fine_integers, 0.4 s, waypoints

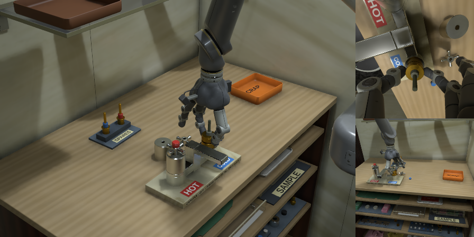R 582 -94 97, 0 0 -100, 94 -34 0, 35, tips 0 -30 176, 30 97 175, 0 28 178, -30 97 175. Camera -88 923 860, 53 -68 -51, -79 -61 0
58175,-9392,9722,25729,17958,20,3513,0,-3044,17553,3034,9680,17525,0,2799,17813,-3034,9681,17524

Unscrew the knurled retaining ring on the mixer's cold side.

58144,-9320,9714,16053,26960,53,2040,0,-2471,17368,3034,9485,17607,0,1799,17515,-3034,9486,17607
